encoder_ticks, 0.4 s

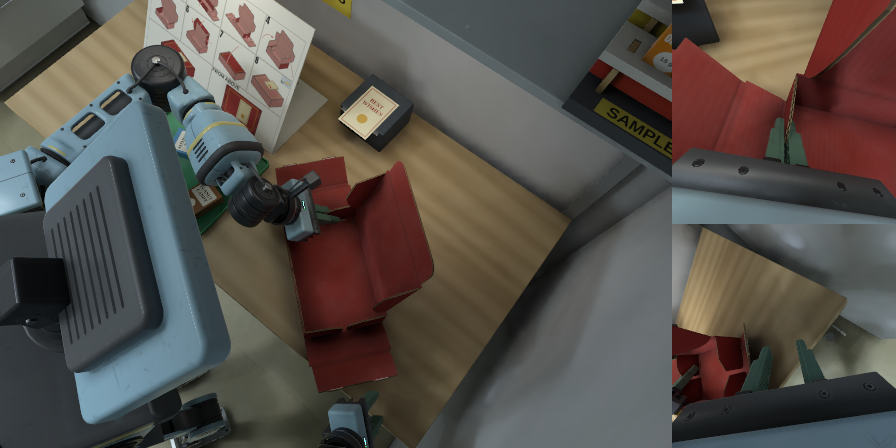R joints 135 81 -101 138 68 -59 85, 470 -284 63, 58 24 -78, -21 -88 -43, 34. L joints 118 35 -93 119 42 -75 78, 567 85 23, 68 -15 -71, -22 -98 0, 3. Torso joints 338. Base. Camera 379 -268 1003, 18 32 -93, 90 -43 3
3583,2966,901,3618,2822,1380,3015,34,3392,2448,991,3401,2523,1196,2940,3,338,0,0,2048

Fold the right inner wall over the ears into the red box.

3581,2962,900,3612,2823,1382,3013,34,3383,2449,984,3399,2508,1207,2941,0,337,0,0,2048
